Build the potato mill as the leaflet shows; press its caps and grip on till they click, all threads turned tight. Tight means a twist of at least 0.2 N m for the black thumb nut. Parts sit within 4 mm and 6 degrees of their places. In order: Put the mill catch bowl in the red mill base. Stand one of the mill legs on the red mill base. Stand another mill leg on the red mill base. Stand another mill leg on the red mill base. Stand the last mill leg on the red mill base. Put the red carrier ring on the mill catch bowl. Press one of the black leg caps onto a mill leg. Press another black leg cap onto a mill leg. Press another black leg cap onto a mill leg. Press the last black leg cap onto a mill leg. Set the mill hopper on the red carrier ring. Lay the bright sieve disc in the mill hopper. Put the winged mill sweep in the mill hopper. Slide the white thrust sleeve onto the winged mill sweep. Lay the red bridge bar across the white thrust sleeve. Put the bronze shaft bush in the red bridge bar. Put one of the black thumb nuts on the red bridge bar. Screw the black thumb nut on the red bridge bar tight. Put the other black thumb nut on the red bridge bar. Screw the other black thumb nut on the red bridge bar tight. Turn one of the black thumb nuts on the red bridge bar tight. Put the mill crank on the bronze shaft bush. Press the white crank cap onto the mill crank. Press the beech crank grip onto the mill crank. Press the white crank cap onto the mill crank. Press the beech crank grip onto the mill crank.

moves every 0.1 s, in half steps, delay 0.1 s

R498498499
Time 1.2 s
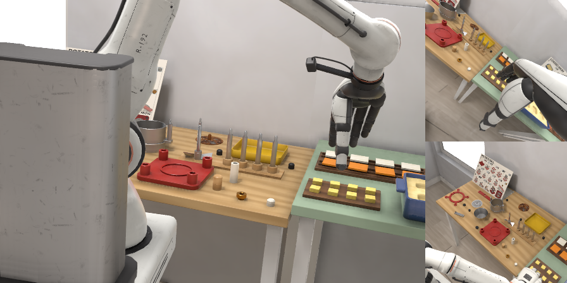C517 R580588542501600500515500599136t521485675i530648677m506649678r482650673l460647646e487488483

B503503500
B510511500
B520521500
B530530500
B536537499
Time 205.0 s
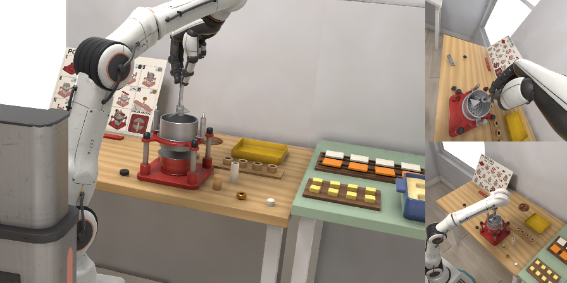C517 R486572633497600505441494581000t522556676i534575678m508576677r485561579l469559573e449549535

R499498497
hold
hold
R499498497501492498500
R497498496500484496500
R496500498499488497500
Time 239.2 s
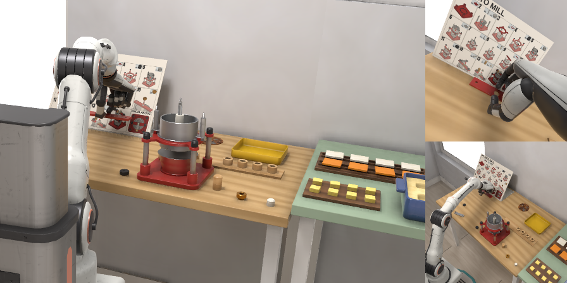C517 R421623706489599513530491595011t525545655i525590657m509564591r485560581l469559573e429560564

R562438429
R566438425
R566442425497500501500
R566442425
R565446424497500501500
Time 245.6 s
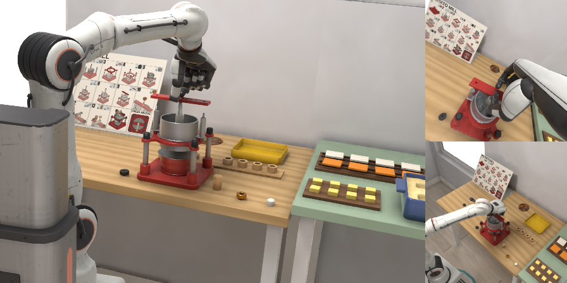C517 R485587634487598512528492595010t525545655i525590657m509564589r486561580l469559572e428546511

hold
hold
hold
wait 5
R499504497
R501508498
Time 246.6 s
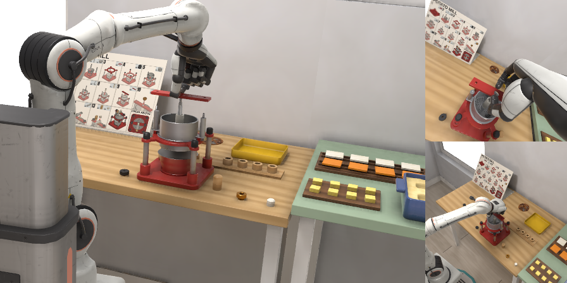C517 R485585634487598512528492596010t525545655i525590657m509564589r486561580l469559572e429546512

R501510498
R501510498
R500510500
R500510500
R498510499
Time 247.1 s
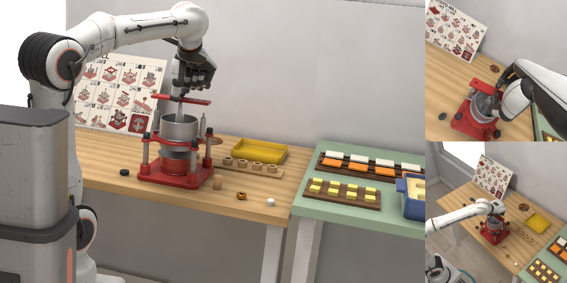C517 R485588634487598512528492596010t525545655i525590657m509564589r486561580l469559572e428546511

R499508497
R501508498
R501510498
R500510500
R500510500
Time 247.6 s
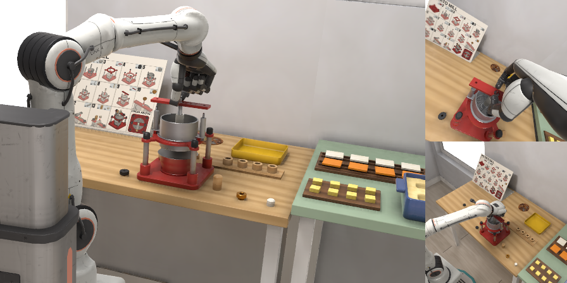C517 R485591634487598512528492596010t525545655i525590657m509564589r486561580l469559572e428546511

R500510500
R499510497
R499508497
R500508500
R500510500
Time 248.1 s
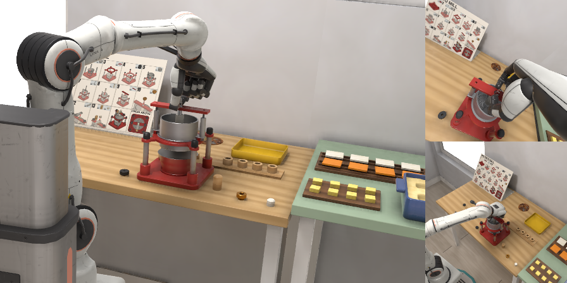C517 R485595634487598512528492596010t525545655i525590657m509564589r486561580l469559572e428546511

R500510500
R501510498
R500498500
hold
hold
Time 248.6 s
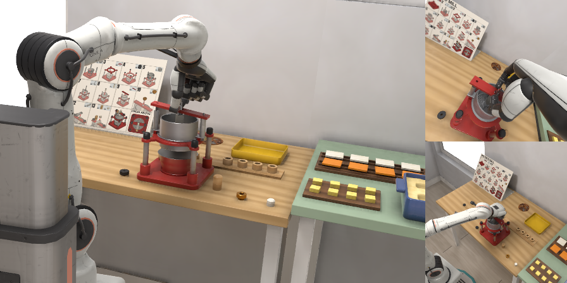C517 R485596634487598512528492596010t525545655i525590657m509564589r486561580l469559572e428546511

hold
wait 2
R499486497
R499472497
R501460498
R500458500
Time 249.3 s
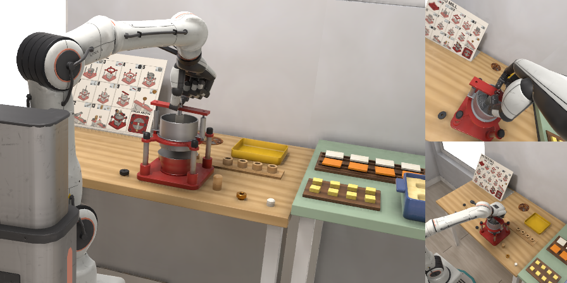C517 R485593634487598512528492596010t525545655i525590657m509564589r486561580l469559572e428546511

R500462500
R498472499
R499486497
R501494498
hold
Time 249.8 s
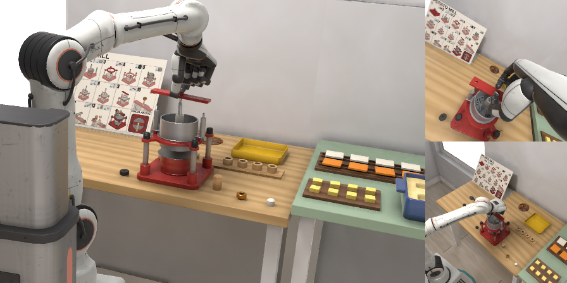C517 R485585634487598512528492596010t525545655i525590657m509564589r486561580l469559572e429546511

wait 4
R500500500
R498504499499500497500
R497510501498500495500
R497510501498500495500
R500508500500500496500
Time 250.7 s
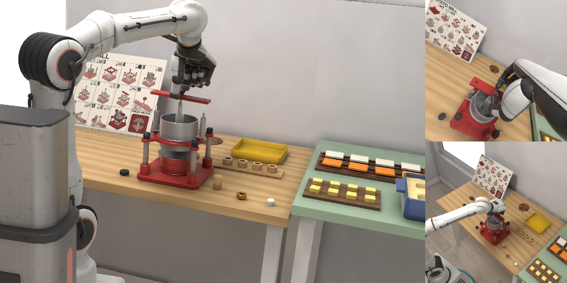C517 R485587634489599512528492596010t525545655i525590657m509564589r486561580l469559572e429546511

R501510498
R501510498501500498500
R500510500
R498508499
R498510499
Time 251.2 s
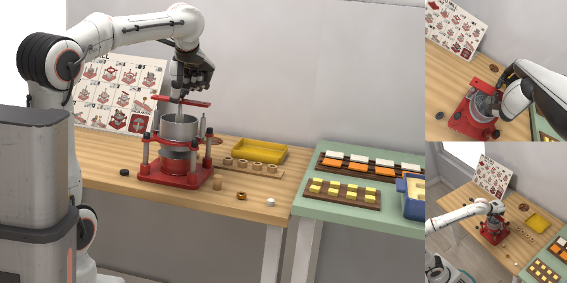C517 R485590634491599512528491596010t525545655i525590657m509564589r486561580l469559572e428546510

R500508500
R501508498
R501510498
R501510498
R500510500
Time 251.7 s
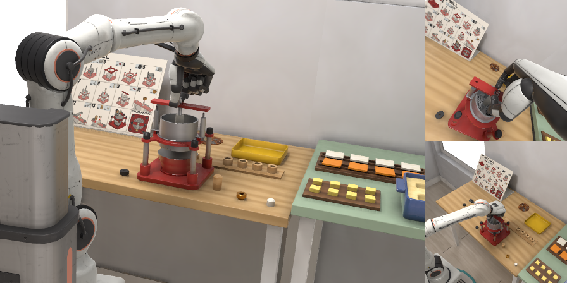C517 R485593634491599512528491596010t525545655i525590657m509564589r486561580l469559572e428546510

R498510499
R498510499
R501498498
hold
hold
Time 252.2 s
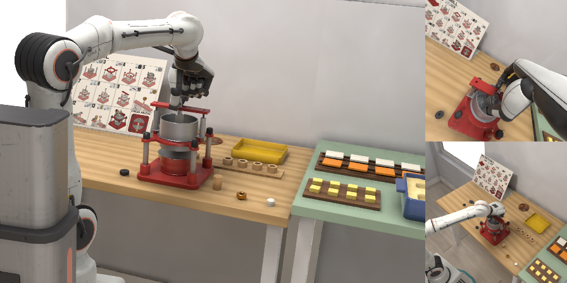C517 R485594634492599512528491596010t525545655i525590657m509564589r486561580l469559572e428546510

hold
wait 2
R498488499
R498476499
R499466497
R501464498
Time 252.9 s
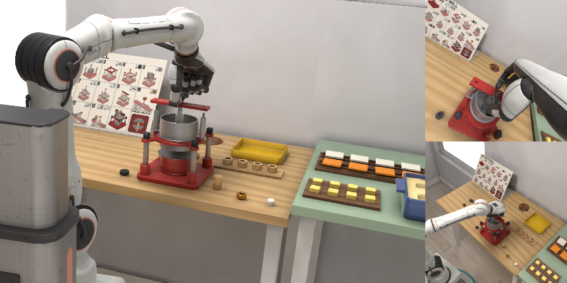C517 R485591634492599512528491596010t525545655i525590657m509564589r486561580l469559572e428546510

R500468500
R500478500
R501488498
hold
hold
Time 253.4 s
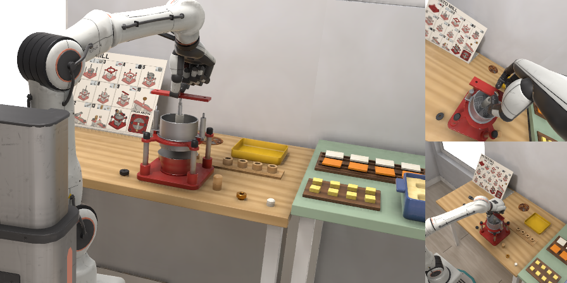C517 R485585634492599512528491596010t525545655i525590657m509564589r486561580l469559572e428546511

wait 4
R498500499
R498506499
R499508497
R501510498500498500500
R501510498
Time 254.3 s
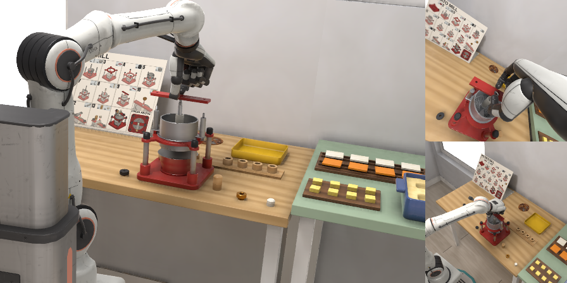C517 R485587634491599512528491596010t525545655i525590657m509564589r486561580l469559572e428546510

R500510500
R500508500
R500510500
R499510497
R499510497
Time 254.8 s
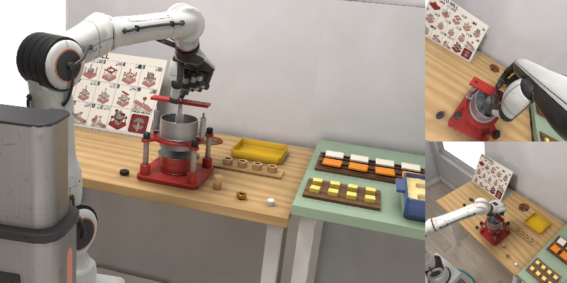C517 R485590634491599511527491596010t525545655i525590657m509564589r486561580l469559572e428546510

R501510498
R500510500
R500508500
R501508498
R501510498
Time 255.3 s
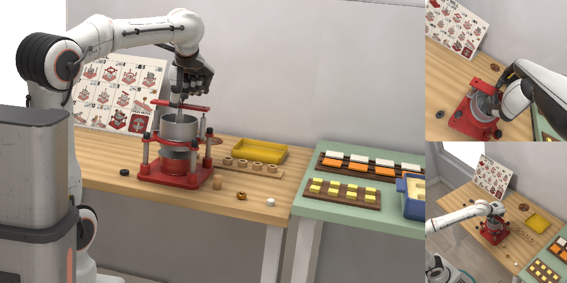C517 R485593634491599512527491596010t525545655i525590657m509564589r486561580l469559572e428546510

R498510499
R498510499
R501498498
hold
hold
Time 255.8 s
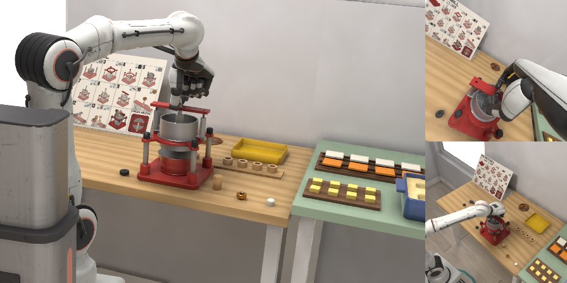C517 R485594634491599512527491596010t525545655i525590657m509564589r486561580l469559572e428546510

hold
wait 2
R498488499
R498476499
R498466499
R501462498
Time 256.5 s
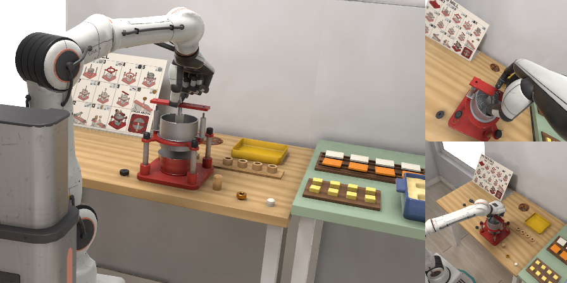C517 R485591634491599512527491596010t525545655i525590657m509564589r486561580l469559572e428546510

R501468498
R500476500
R500486500498500499500
hold
hold
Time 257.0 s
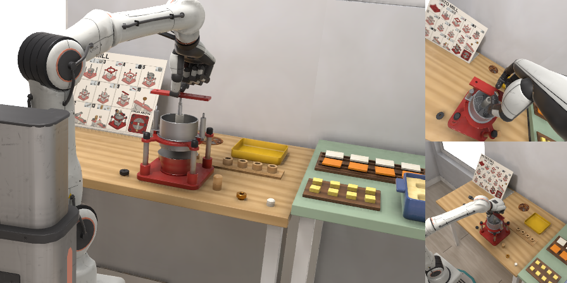C517 R485585634492599511527492596010t525545655i525590657m509564589r486561580l469559572e428546511

hold
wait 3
R499502497
R499506497
R501508498501500503500
R501508498
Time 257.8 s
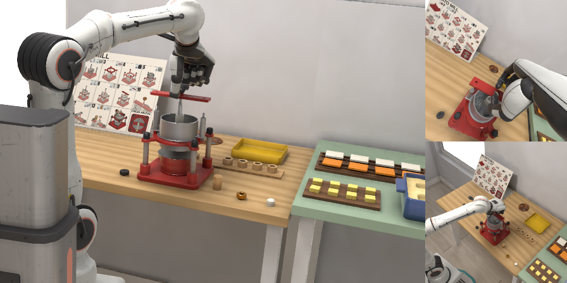C517 R484586634492599511527492596010t525545655i525590657m509564589r486561580l469559572e428546511

R502510496
R501510498
R501510498
R499508497
R499508497
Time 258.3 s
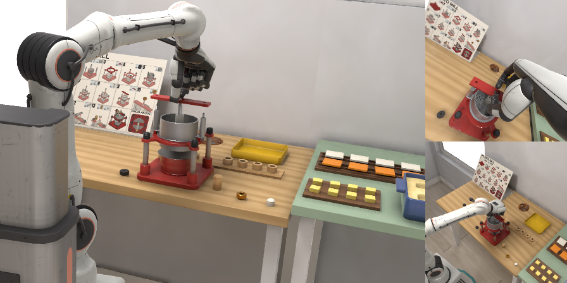C517 R485589634491599511527492596010t525545655i525590657m509564589r486561580l469559572e428546511

R500510500
R500510500
R500510500
R501508498
R501508498
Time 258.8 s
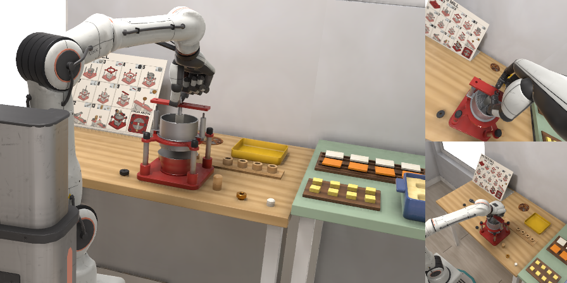C517 R485592634491599511527492596010t525545655i525590657m509564589r486561580l469559572e428546510

R499508497
R498510499
R500510500
R500510500
R501510498
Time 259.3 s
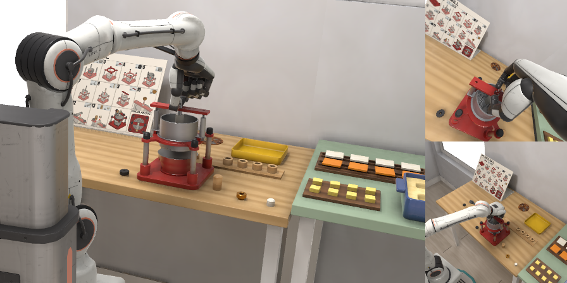C517 R485595634491599511527492596010t525545655i525590657m509564589r486561580l469559572e428546510

R501510498
R501508498
R500508500
R500506500
hold
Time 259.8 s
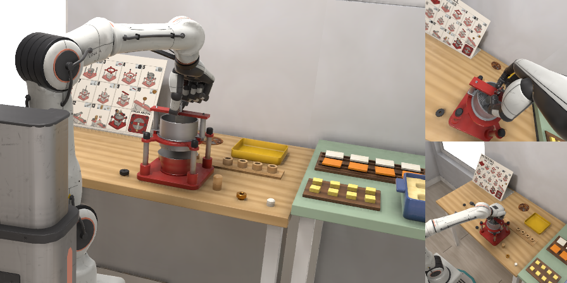C517 R485598634491599511527492596010t525545655i525590657m509564589r486561580l469559572e428546510

hold
R500500500
hold
R499500502
hold
R500500500
hold
Rt501512495i502488494
Rt500504498i500496498
Rt500499500i500501500
Rt500498500
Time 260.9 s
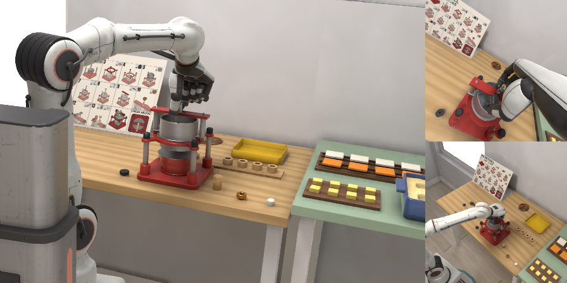C517 R485598634491599511527492596011t525545655i525590657m509564589r486561580l469559572e428546510

Rt500498500i500503500
Rt500497500i500503500
Rt499494500i499506500m500499505r500499502l501498503
Rt499492500i499506499m500498510r500499505l500498505
Rm500498510r500498505l501496506
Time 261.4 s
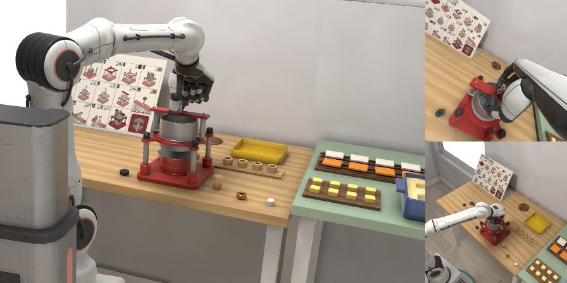C517 R485598634491599511527492596018t524540655i524595657m509563592r486560581l469558574e428546510

Rm499500509r500498509l501498507
Rm499500506r500500506l501500505
Rr500501505l500501504
Rm500500502r500500503l501500503
hold
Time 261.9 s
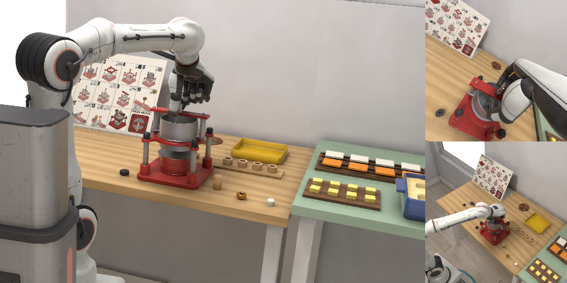C517 R485598634491599511527492596024t524535655i524598656m508561604r486559591l469556583e428546510

R500496500r500499502
R501482498m500500501r500499502l500500501
R501468498r500499501
R501464498
R498468499
